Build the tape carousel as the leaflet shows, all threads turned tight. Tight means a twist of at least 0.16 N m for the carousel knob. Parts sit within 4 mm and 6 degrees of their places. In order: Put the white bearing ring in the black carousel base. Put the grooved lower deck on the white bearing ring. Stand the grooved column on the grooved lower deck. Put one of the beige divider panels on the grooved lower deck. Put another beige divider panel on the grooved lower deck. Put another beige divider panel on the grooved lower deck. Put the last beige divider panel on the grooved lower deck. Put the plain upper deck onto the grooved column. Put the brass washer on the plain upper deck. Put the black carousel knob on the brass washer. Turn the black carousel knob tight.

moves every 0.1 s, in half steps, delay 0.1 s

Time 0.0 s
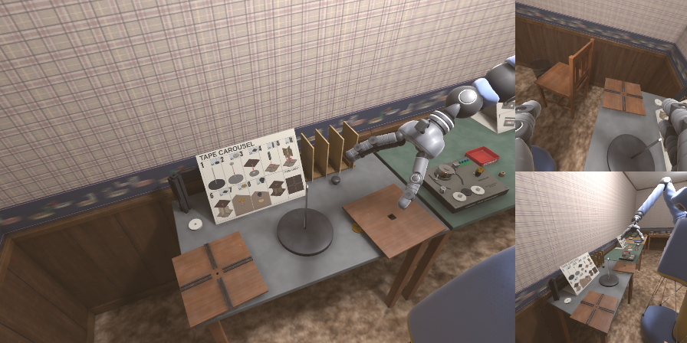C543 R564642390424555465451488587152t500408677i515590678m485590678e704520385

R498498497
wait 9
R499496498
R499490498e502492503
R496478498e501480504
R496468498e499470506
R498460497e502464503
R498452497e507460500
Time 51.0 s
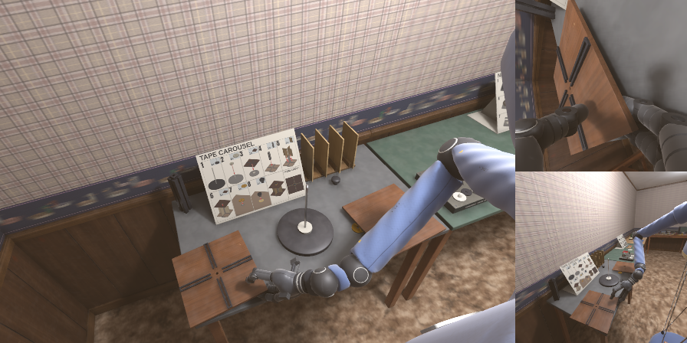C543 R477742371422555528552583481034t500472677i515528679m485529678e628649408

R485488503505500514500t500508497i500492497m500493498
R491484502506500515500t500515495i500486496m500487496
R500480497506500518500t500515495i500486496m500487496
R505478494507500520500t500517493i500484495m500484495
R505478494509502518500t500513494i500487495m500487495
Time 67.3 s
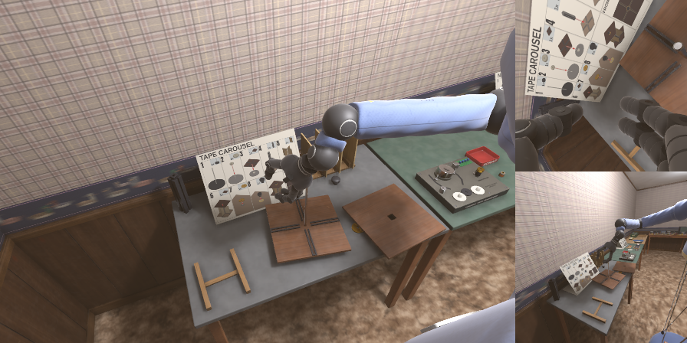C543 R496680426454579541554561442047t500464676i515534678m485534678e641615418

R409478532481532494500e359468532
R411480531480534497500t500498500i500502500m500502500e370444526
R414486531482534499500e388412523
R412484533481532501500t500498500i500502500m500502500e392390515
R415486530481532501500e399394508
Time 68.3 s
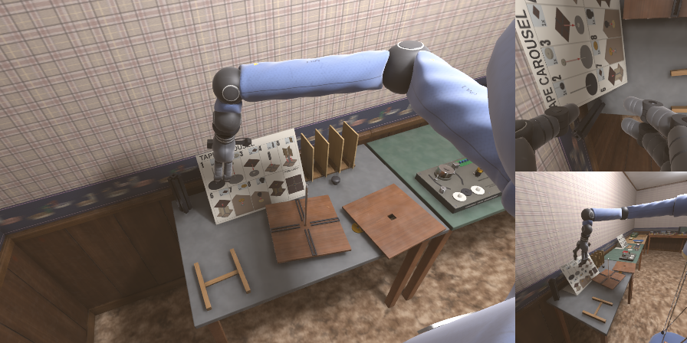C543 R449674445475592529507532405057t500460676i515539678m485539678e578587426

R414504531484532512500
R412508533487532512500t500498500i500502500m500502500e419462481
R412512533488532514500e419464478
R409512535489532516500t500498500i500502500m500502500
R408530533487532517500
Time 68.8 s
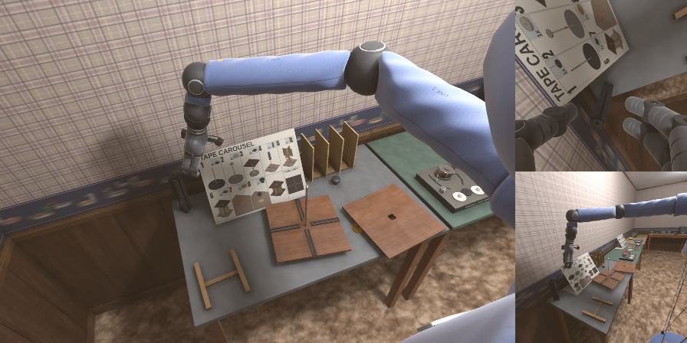C543 R426675454474594522476516404061t500457676i515541678m485541678e556583421

R409534538489530516500
R413546534492526516500
R425550526495520514500
R443546520499514508500
R462536513
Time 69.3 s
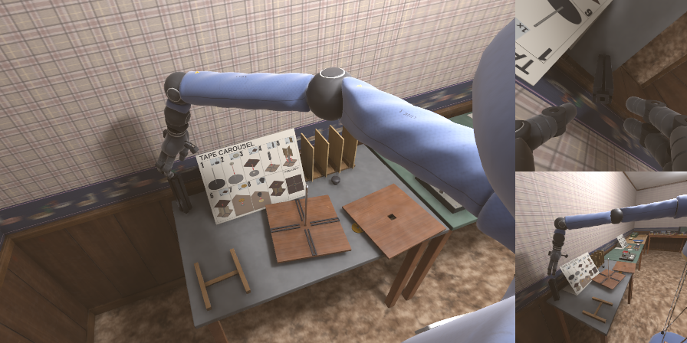C543 R403686463468593518452501412063t500456676i515542678m485542678e533594411

R484518505
hold
hold
hold
hold
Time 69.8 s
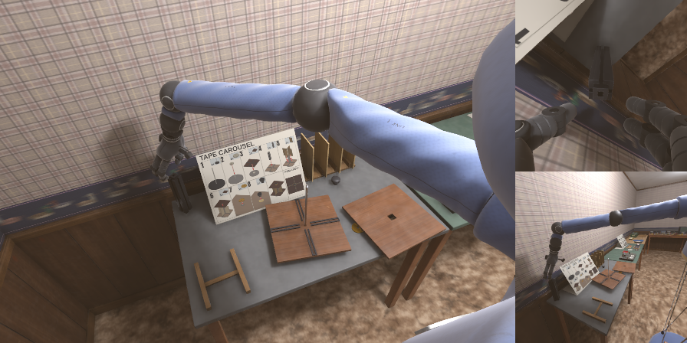C543 R398691465467592520449500414063t500456676i515542678m485542678e527597407

R499500496
R500502497
hold
R500498497
hold
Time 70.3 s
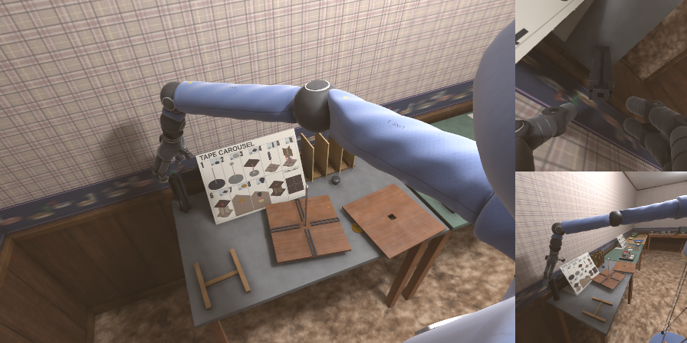C543 R398692466467592520449500414063t500456676i515542678m485542678e527598407

hold
R500514497
R503532498t500501500m500499500
R503544498m500499500
R502540499501500502500t500500501
R500536497t500503500i500497500m500497500
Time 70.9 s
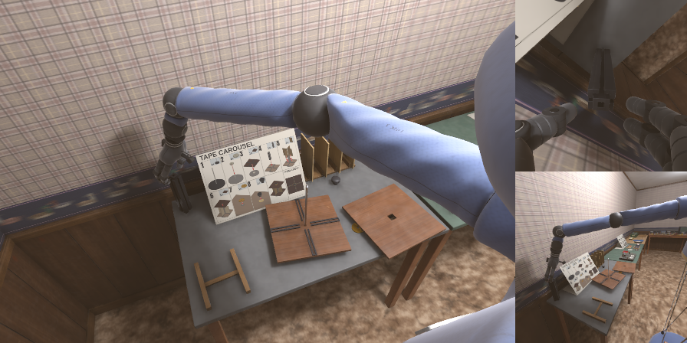C543 R398698466467592520449500414063t500457676i515542678m485542678e526601406

R502532496t500502500i500498500m500498500
R500530497t500505499i500497500m500496499
R500526497t500501500i500499500m500499500
R499516496
hold
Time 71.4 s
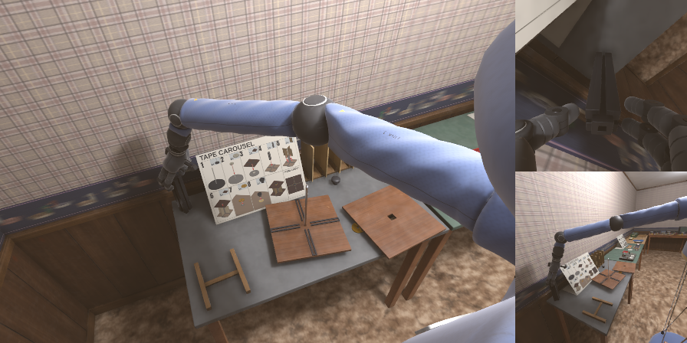C543 R398707466466592520449500414056t500460676i515540678m485539678e526607405

hold
Rt500504500i500496500m500496500
R500498497t500505500m500495500
Rt500505500i500495500m500495500
Rt500505500i500495500m500495500
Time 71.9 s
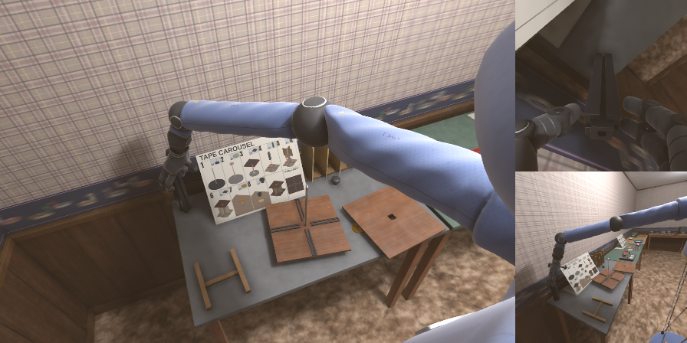C543 R398708466466592520449500414051t500463677i515537678m485536678e526607405

Rt500505500i500495500m500495500
Rt500505500i500496500m500495500
Rt500505500i500496500m500495500
Rt500505500i500496500m500495500
Rt500500501i500496500m500499500
Rt500501500i500500501m500499500
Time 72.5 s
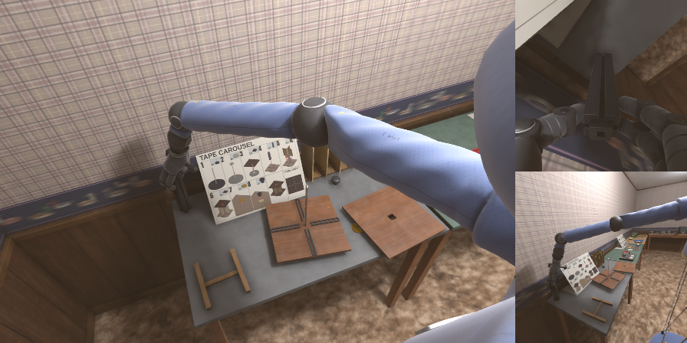C543 R398708466466592520449500414037t500470677i515530678m485530678e526607405

Rt500512496i500492498m500490497
Rt500524491i500484495m500481494
R499496496t500531486i500477491m500475491
R499486496
R500474497t500530487i500477492m500474491
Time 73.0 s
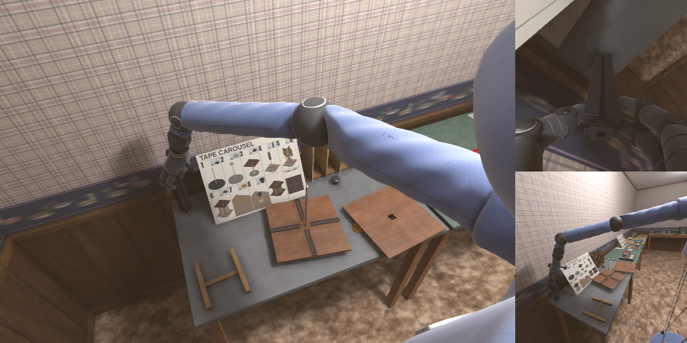C543 R398708466466592520449500414034t500472676i515529678m485529678e526607404

R502466496
R501464494t500529488
R499462496
R500460497
R500472497
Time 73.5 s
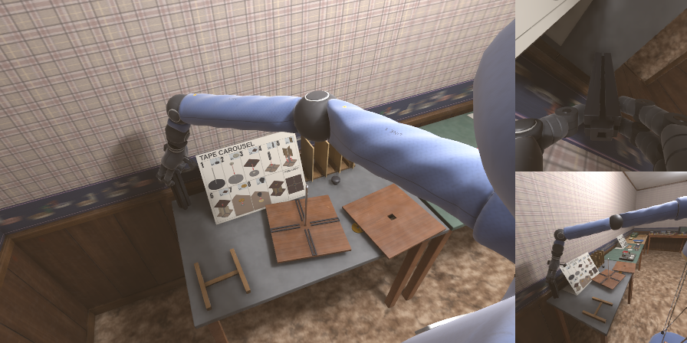C543 R398701466466592520449500414033t500473676i515528677m485529678e527604406

hold
hold
hold
R510482480
R521464462502502499500
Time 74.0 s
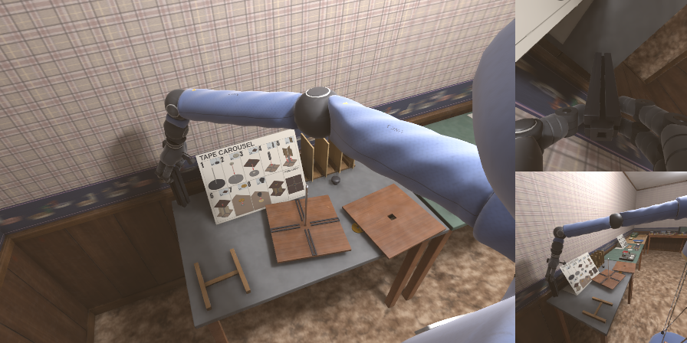C543 R398698466466592520449500414033t500473676i515528677m485529678e528602406

R538446450500506500500
R549436442500512500500e562478534
R557430443500516500500e561470532
R563428441499516498500
R567430446497518500500
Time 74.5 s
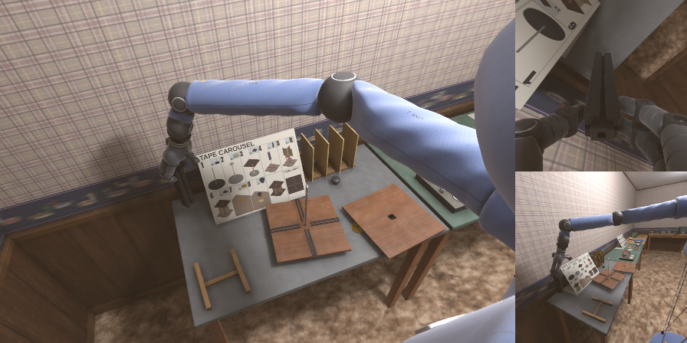C543 R409685454467591524443501418033t500473676i515528677m485529678e544597416

R569428452497520500500e550458520
R573430454499520498500e547418520
R574430455499520498500e542386513
R575432457498522497500e541372505
R577432460498522497500e539380499
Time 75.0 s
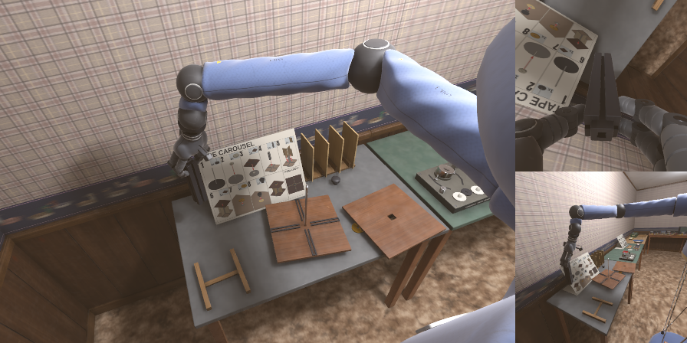C543 R428668442471591529429500429033t500473676i515528677m485529678e561579422

R580430461499524498500e542384493
R583434464497524500500e543388488
R584434465497524500500e545390484
R583436468498522497500e543392478
R587438470498524497500e547412480
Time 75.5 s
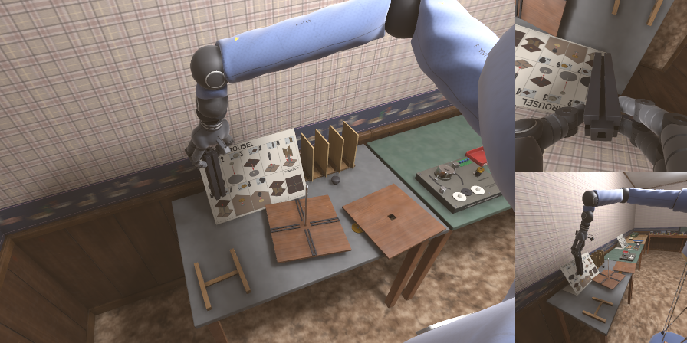C543 R450652432477591534416499446033t500473676i515528677m485529678e573548420

R589438472498524497500e554432485
R587444473499522498500e553426478
R588444477499522498500e557428476
R591448478499522498500e563448481
R593450481499520498500e569462486
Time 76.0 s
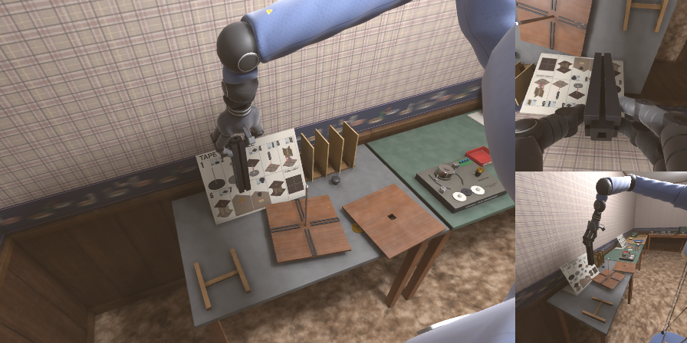C543 R474637426485591537407499463033t500473676i515528677m485529678e588526414

R595454484499520498500e570442473
R600460488499520498500e572438466
R601466492499518498500e575434457
R602474497499516498500e583454464
R601488505499510498500e590486481
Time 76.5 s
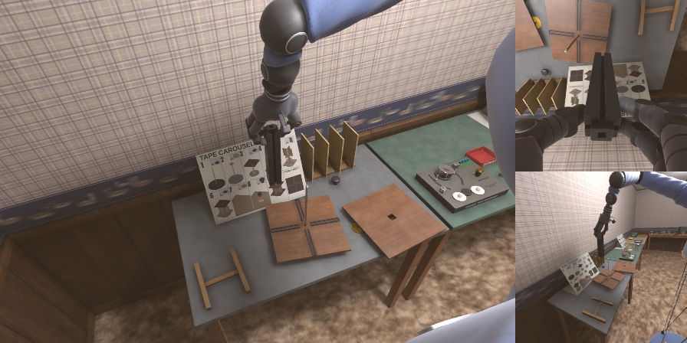C543 R501627423491592539402499480033t500473676i515528677m485529678e608511407

R597504513499506498500e595516494
R580514521e580526501
R556520518e558528504
R527512510
hold
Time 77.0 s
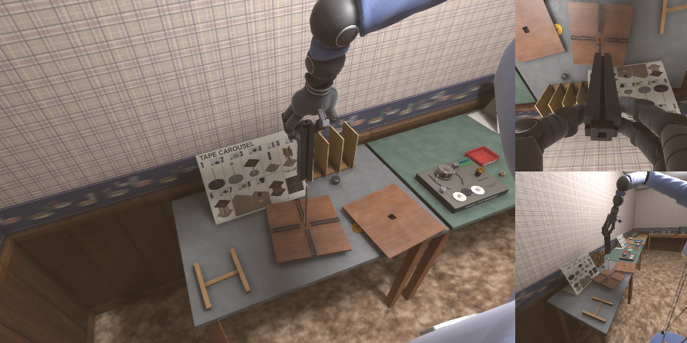C543 R524629428493592539401499485033t500473676i515528677m485529678e629512404

hold
hold
hold
hold
R500494497
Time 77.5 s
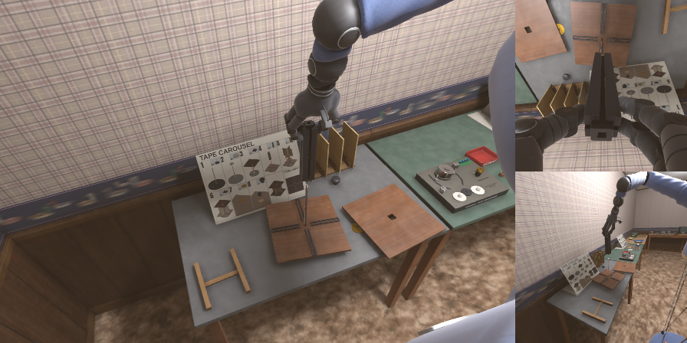C543 R524630428494592539401500485033t500473676i515528677m485529678e630513404

hold
hold
hold
R500512500
R502528503
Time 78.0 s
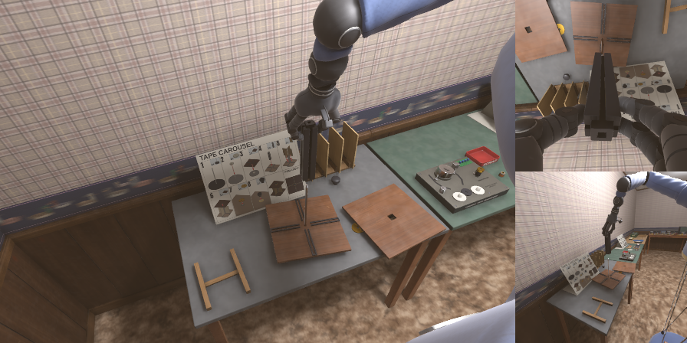C543 R525630428494592539401500485033t500473676i515528677m485529678e630513404

R504536505
R500534503
R499528498e498520511
R499518496e502514506
R499508496e505510504
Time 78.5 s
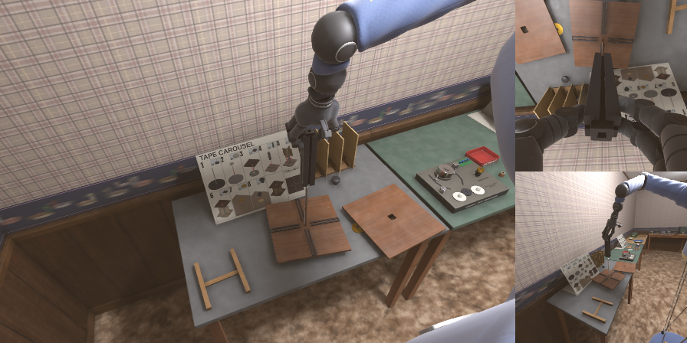C543 R525639429494592539401499485033t500473676i515528677m485529678e629518407

R499500496
hold
hold
hold
hold
hold
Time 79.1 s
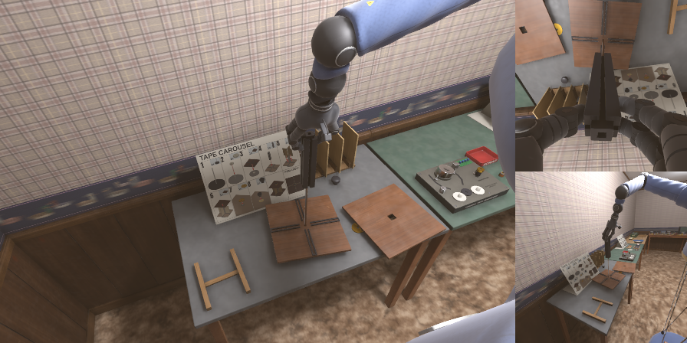C543 R525640429494592539401499485033t500473676i515528677m485529678e628519408

R496496495
hold
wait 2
R499500498
R500506500
R499510498
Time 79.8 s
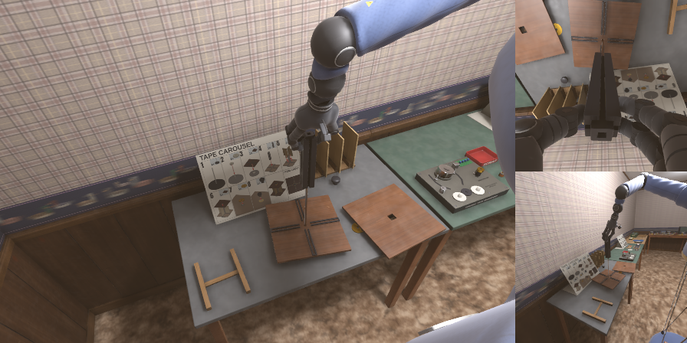C543 R525641429494592539401499485033t500473676i515528677m485529678e628519408

R499510496
R499512496
R499514496
R498508497
R498500497
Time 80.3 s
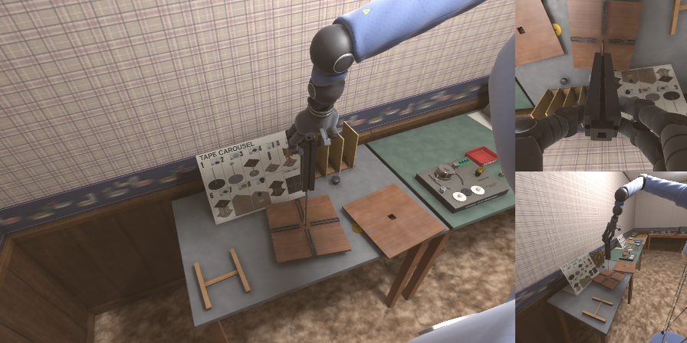C543 R525645430494592539401499485033t500473676i515528677m485529678e627521409

hold
hold
R499518496
R499544496e495530516
R500566497e489540523
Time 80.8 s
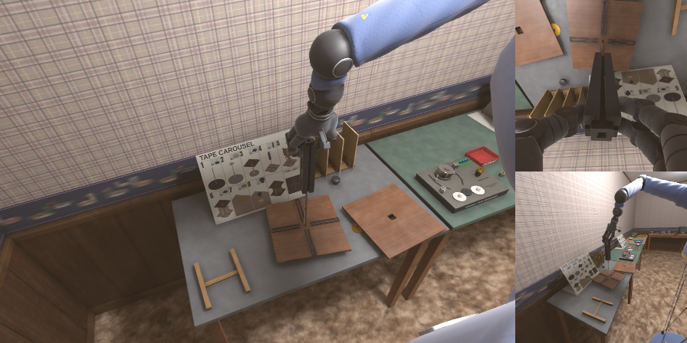C543 R525648429494592539401499485033t500473676i515528677m485529678e627523410

R499572498e489546526
R499578496501498502500e489554526
R501580494e488558524
R502578496e487558522
R500576497t500528489i500476492e489564523
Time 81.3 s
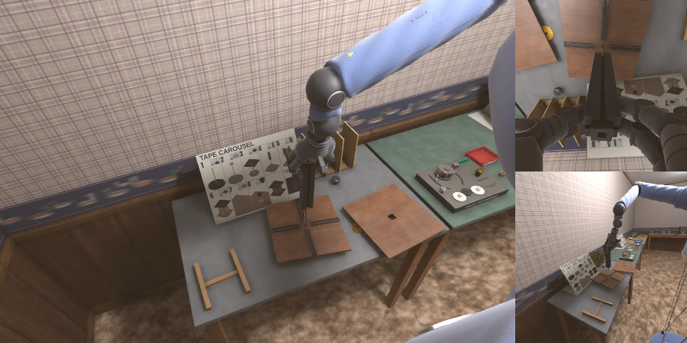C543 R525669429493592539401499485033t500473676i515528677m485529678e622534416

R500576497e505586526
R500578497e507600527
R502574496e503582520
R500564497e495558514
R500546497
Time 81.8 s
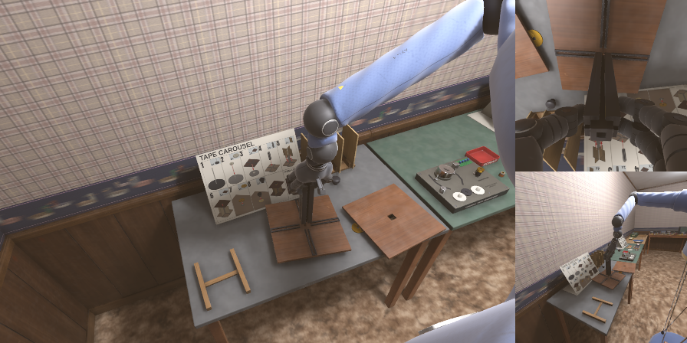C543 R525690429493592539401499485033t500473676i515528677m485528678e620553423

R500528497
R500520497
R500516497
R500510497
R500502497502500499500
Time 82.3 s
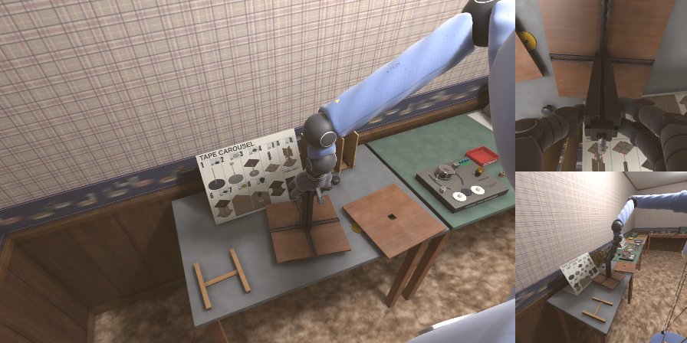C543 R525698429493592539401499485033t500473676i515528677m485528678e618560424

hold
R500500497500500500500
R502502499t500522492i500482494m500480493
Rt500507498i500494498m500493498
Rt500499500i500501500m500501500
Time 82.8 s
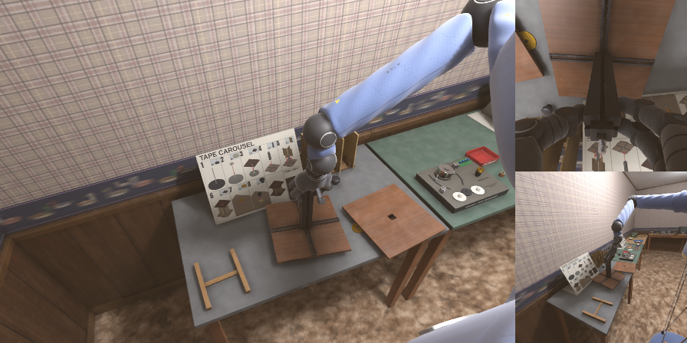C543 R525698429493591540401499485033t500473676i515528677m485529678e618561424

Rt500498500i500502500m500502500
Rt500497500i500503500m500503500
Rt500496500i500503500m500503500
Rt500489500i500510500m500509500
Rm500507500
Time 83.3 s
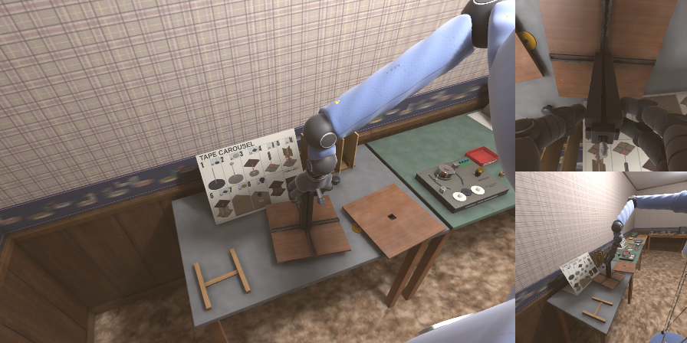C543 R525699430493591540401499485042t500468676i515533678m485533678e618561424

Ri500505501
hold
R498494497t500497501i500502501m500503500
R498486497i500502500
R499474496t500497501i500503500m500503500
R499464496t500498500e508478494
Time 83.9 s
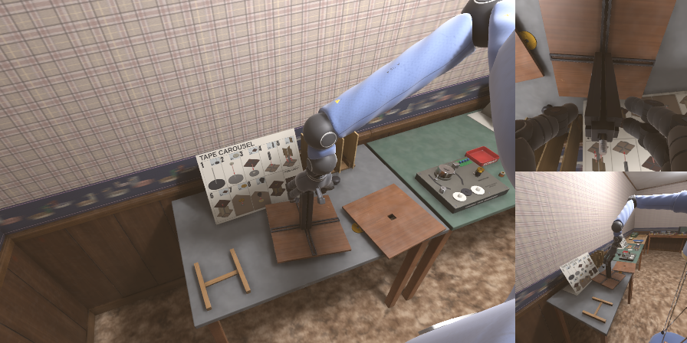C543 R525698430493591540401499485061t500458677i515541679m485541678e618560424

R498454497e511468492
R498442497
R498432497
R499436498
R500450497
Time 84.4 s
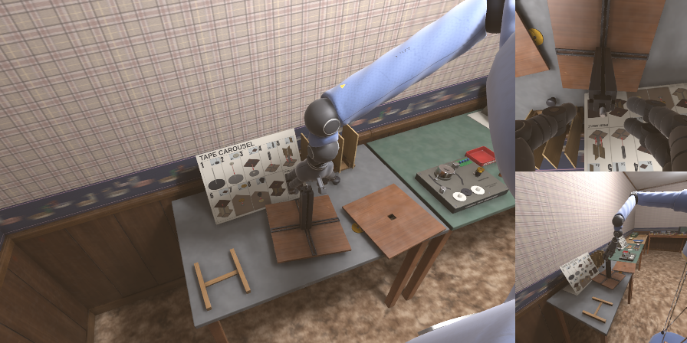C543 R525685429492591540401499484064t500456677i515542679m485542678e621552422

R498472497
R498488497
hold
hold
B500497497
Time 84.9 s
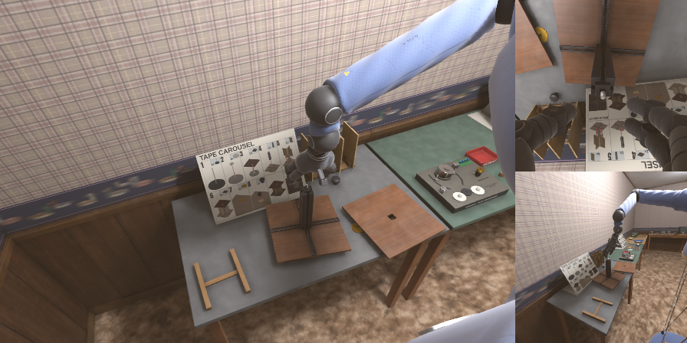C543 R525679429493591540401499485064t500456677i515543679m485542678e622548421

B500490489
B501480478
B501470468
B500462460
B500457454
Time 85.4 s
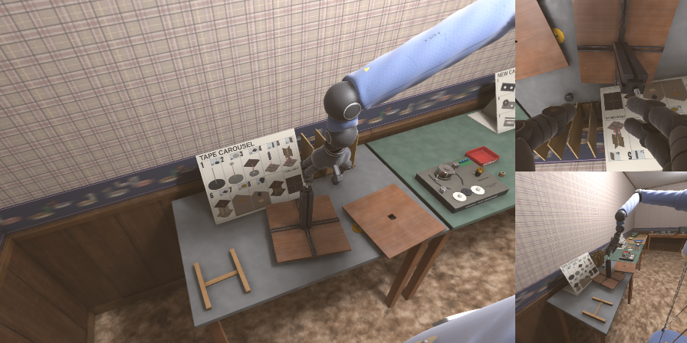C543 R542678434496591540400499491064t500456677i515543679m485542678e640548420

B500456453
B500457454
B500462459
B501470467
B501478477
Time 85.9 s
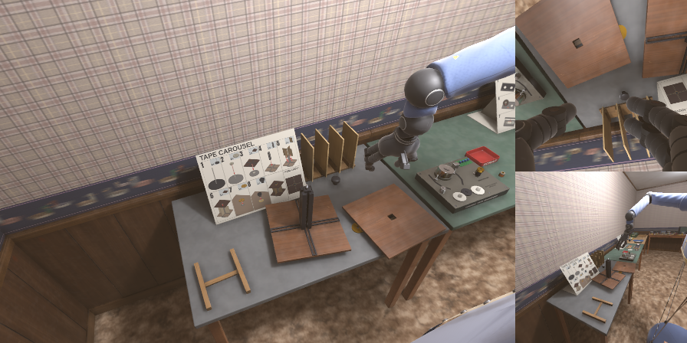C543 R595679442501591540400498507064t500456677i515543679m485542678e687548412

B500490489
hold
hold
hold
hold
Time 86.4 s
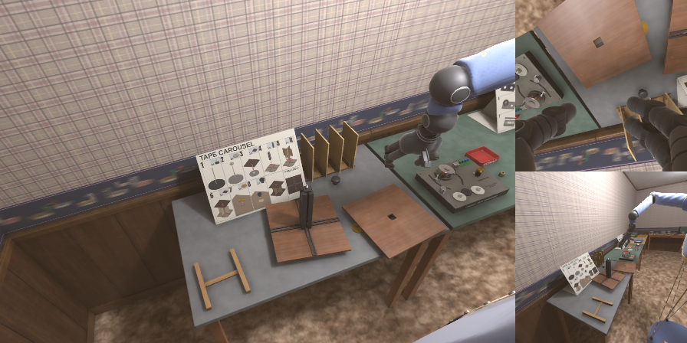C543 R607678442503591540401499511064t500456677i515543679m485542678e698547409

hold
hold
hold
hold
R485480506t500501500i500499500m500499500
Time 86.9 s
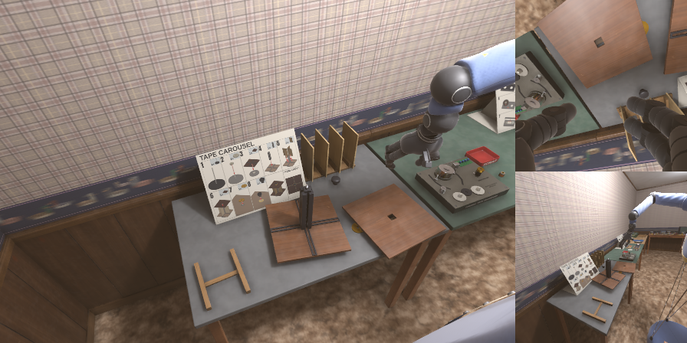C543 R608679442503591540401499511064t500456677i515543679m485542678e699548408

R474464519500498500500t500503500i500497500m500497500
R456454535498494501500t500505499i500496499m500496499
R440452547497490502500t500503500m500497500
R428460558495486504500t500505499i500496499m500496499e467488509
R419470565494484505500t500512498i500491499m500491499e464496515
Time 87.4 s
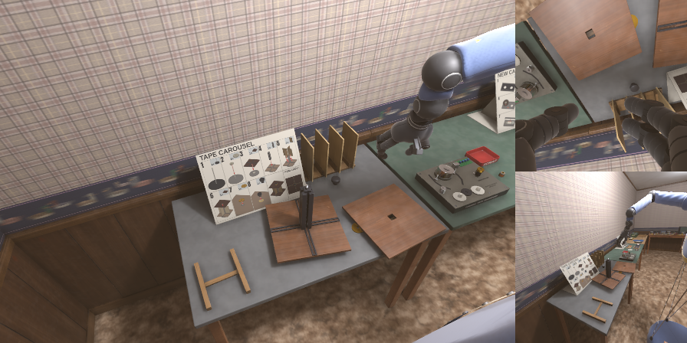C543 R599671449501592539400498507057t500460676i515539678m485539678e694544409

R418482568495484506500t500502500i500499500m500499500e463510517
R418490568495482506500t500509498i500493499m500493499e460518520
R417500569496480505500t500499501i500499501m500499501e452522523
R417506566500482503500t500504500i500496500m500497500e442524526
R417514566503482500500t500499502i500499501m500499501e435526526
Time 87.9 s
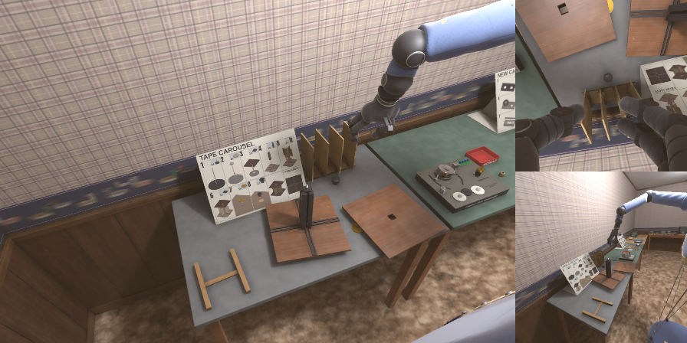C543 R577667468492594533401494491041t500469675i515532677m485532677e681545414

R417520566504482499500t500504500i500496500m500496500e427532526
R419526565508482497500t500513497i500490498m500489498e416530525
R422532563509482496500t500503500i500496500m500496500e412532523
R424540561508484494500t500503500i500498500m500498500e408538521
R425544560506486495500t500505499i500496499m500496499e410548519
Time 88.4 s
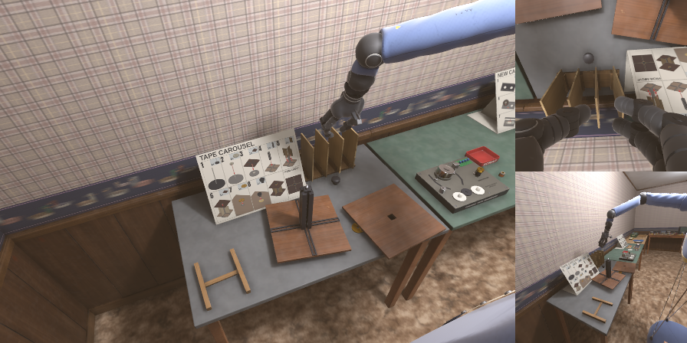C543 R556673486489593534403497475026t500476675i515525677m485525677e659551421

R430554554505488496500t500500501i500500501m500500501e415552516
R440556547504492499500t500503500i500497500m500497500
R455552533t500495502i500501501m500502501
R471542521
R487522510
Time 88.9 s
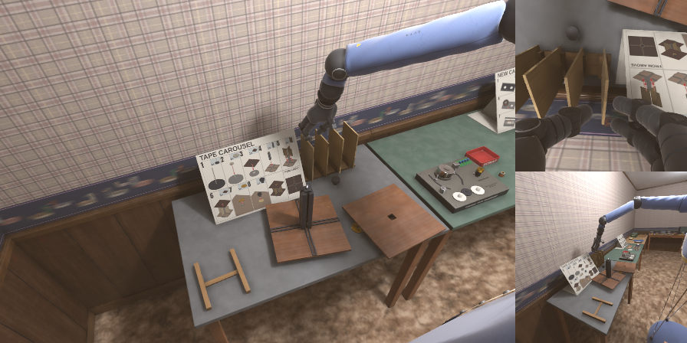C543 R539687500488593535406500466025t500477676i515524677m485524677e638562424

hold
hold
R498498497
R498502497
R498520497500498500500
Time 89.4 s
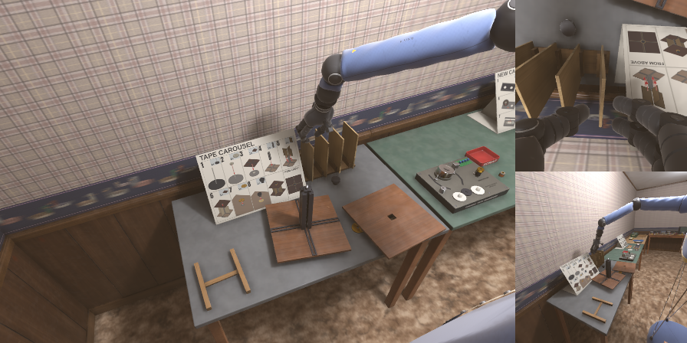C543 R537690501488593536406500467029t500473677i515525678m485526678e636565425

R499538496t500501499
R499546496t500504499i500498500m500498500e488534504
R499546496t500502500e490534503
R500542497t500503499e490534503
R500536497t500510497i500492498m500492498
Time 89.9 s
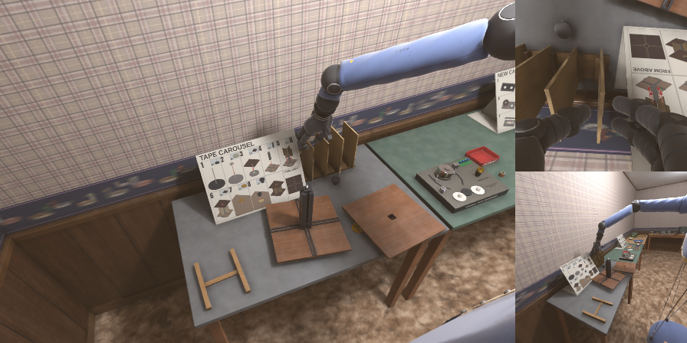C543 R537700501487593535406500466026t500476676i515524678m485524678e635570425

R498520497t500501500i500499500m500499500
Rt500505499i500496499m500496499
Rt500495502i500503501m500502501
R500496497t500501501i500498501m500498501
Rt500501501i500498501m500498501
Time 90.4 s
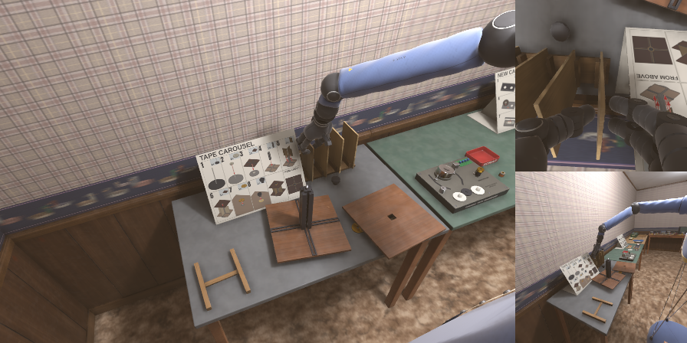C543 R537705501487593535406500466017t500481675i515520677m485520677e634574425

Rt500503501i500496501m500496501
Rt500504500i500495500m500496500
Rt500504500i500495500m500495500
Rt500505500i500494500m500495500
Rt500504500i500495500m500495500
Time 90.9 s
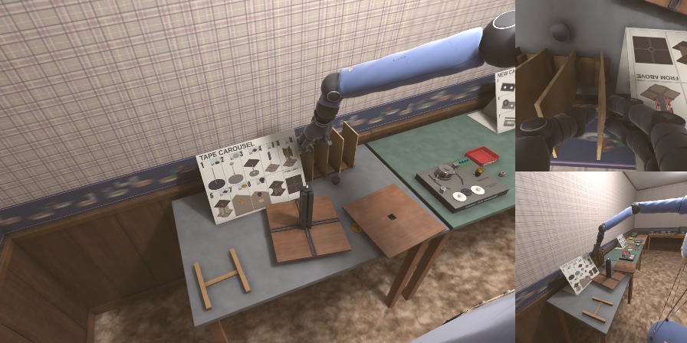C543 R537705501487593535406500466010t500484676i515515678m485516678e635574425

Rt500504500i500495500m500495500
Rt500499500i500499500m500495500
Rt500505498i500495498m500496498
Rt500516492i500487494m500488494
Rt500527486i500480490m500481490
